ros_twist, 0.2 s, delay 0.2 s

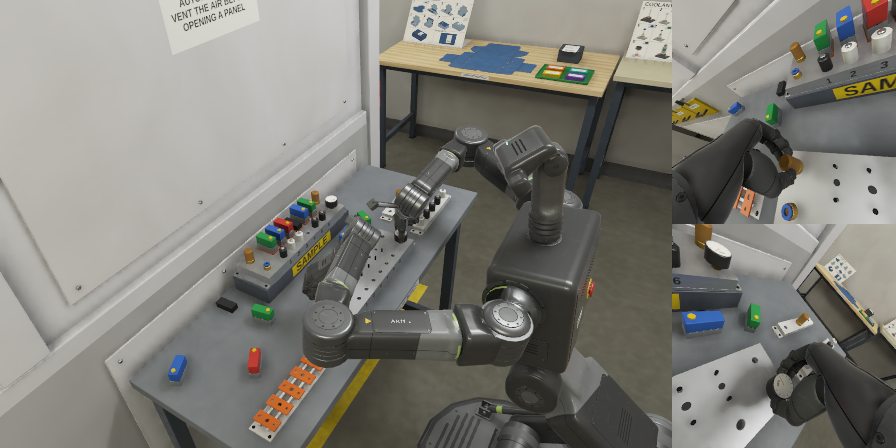R 442 -163 63, 2 0 -100, 48 -88 1, 31, tips 15 24 124, 24 70 125, 5 70 125, -10 43 56, -22 41 51. L 503 167 69, 0 0 -100, -82 -57 0, 17, tips 15 -30 124, 24 -62 125, 6 -61 124, -10 -40 59, -21 -40 53. Base. Camera -56 893 970, 46 -66 -60, -84 -53 -6

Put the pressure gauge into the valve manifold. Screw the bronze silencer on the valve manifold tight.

right_twist: {linear: {x: 0.004, y: 0.003, z: 0.008}, angular: {x: -0.02, y: 0.03, z: 0.93}}
right_gripper: {position: 0.034}
right_thumb: {thumb_x: -0.005, thumb_y: -0.037, thumb_z: 0.008}
right_index: {index_x: 0.005, index_y: 0.030, index_z: 0.005}
right_middle: {middle_x: 0.000, middle_y: 0.029, middle_z: 0.006}
right_ring: {ring_x: 0.000, ring_y: 0.000, ring_z: 0.000}
right_little: {little_x: 0.000, little_y: 0.000, little_z: 0.000}
left_twist: {linear: {x: 0.000, y: 0.000, z: 0.000}, angular: {x: 0.00, y: 0.00, z: -1.84}}
left_gripper: {position: 0.002}
left_thumb: {thumb_x: -0.005, thumb_y: 0.010, thumb_z: 0.005}
left_index: {index_x: -0.001, index_y: -0.005, index_z: 0.000}
left_middle: {middle_x: 0.001, middle_y: -0.006, middle_z: 0.003}
left_ring: {ring_x: 0.000, ring_y: -0.004, ring_z: -0.005}
left_little: {little_x: 0.000, little_y: 0.000, little_z: 0.000}
cmd_vel: {linear: {x: 0.000, y: 0.000}, angular: {z: 0.00}}
